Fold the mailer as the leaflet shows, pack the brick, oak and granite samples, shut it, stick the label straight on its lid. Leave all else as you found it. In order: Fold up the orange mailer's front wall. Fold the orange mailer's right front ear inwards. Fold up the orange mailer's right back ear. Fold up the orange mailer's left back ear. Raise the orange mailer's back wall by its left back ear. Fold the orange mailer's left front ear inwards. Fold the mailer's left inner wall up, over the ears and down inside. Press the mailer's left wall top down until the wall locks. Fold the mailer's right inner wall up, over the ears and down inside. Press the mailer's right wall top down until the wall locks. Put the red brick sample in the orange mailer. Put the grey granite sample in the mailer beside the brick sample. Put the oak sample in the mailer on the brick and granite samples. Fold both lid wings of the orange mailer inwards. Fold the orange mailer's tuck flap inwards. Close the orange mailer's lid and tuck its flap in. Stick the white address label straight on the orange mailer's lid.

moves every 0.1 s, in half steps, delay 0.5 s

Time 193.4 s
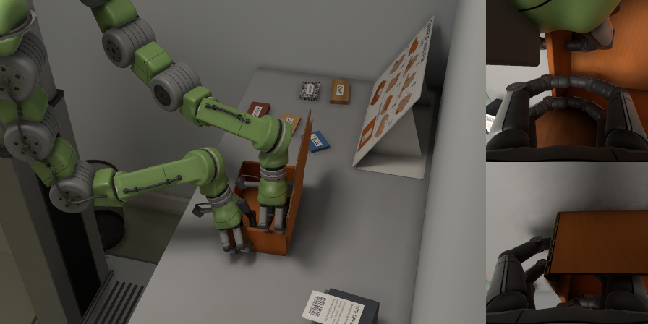C540 R493808538535593491524500597013t519484630i518512627m482511627r482484630e396762543 L510795537501598481524518595000t518509629i518497625m482495627r482507630e454734600

L496484504r500498499
L496476504m500501500
Rt500504499i500496499m500496500r500507498 L496478502
hold
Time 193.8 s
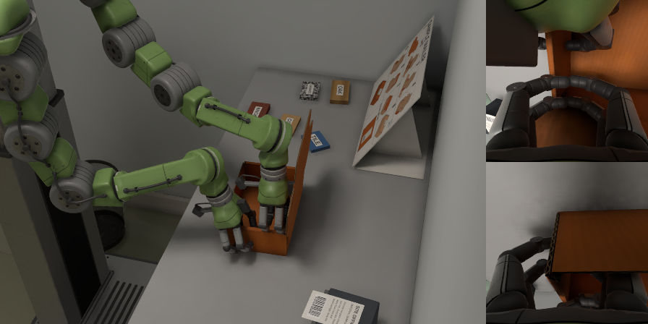C540 R493808538535593491524500597012t519484630i518512628m482511627r482484630e396762543 L510795537501598481524518595000t518509629i518497625m482495627r482507630e454734600

Lt500498499
Rm500495498r500507497 Li500501500
Ri500495498
L500500502
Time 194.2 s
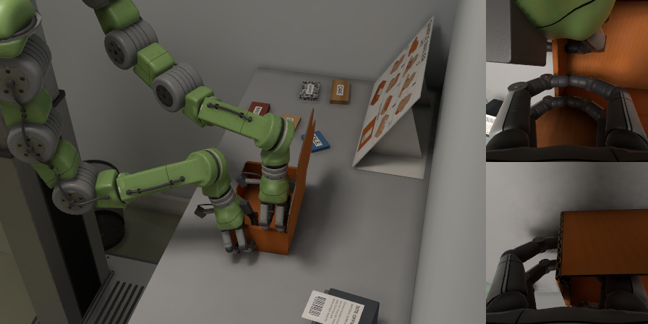C540 R494809538535593492524500597006t519487629i518510627m482510627r482488628e396762543 L511792538500599485523515596000t518509630i518496629m482494629r482507630e453733599

L502500504
L506502504500502500500i500502500r500497498
L504510502
L502520502
L498524502r500497499
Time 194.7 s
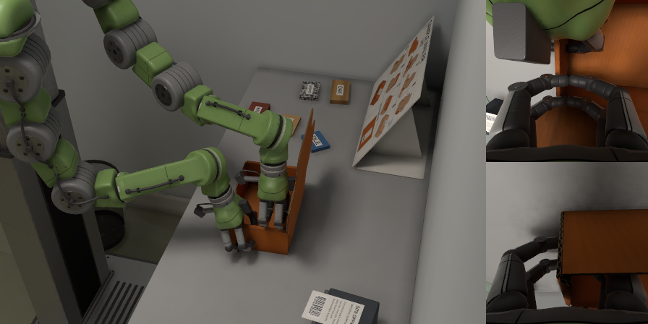C540 R494808538535593491524500597006t519488629i518510628m482510628r482489629e396762543 L510792538500599485523514596000t518509630i518496629m482494629r482507630e453733599

L498524504
L498532506m500502500
Rm500495497 L498540506
L498546508i500500502r500498499
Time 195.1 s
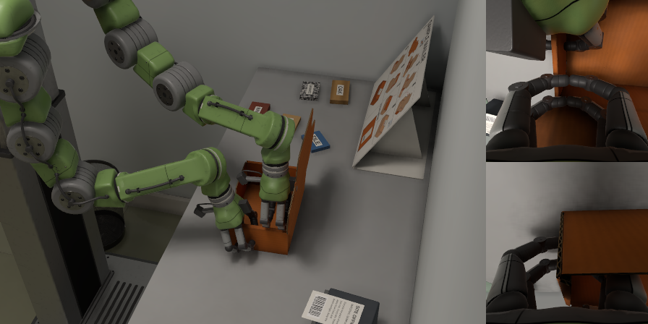C540 R494808538535593491524500597005t519488629i518510628m482510628r482489629e396762543 L511793538500599486524514596000t518509630i518496629m482494629r482507630e454733599

L498552508m500501501
L498560508
L498562508
Rm500494496 L498564508
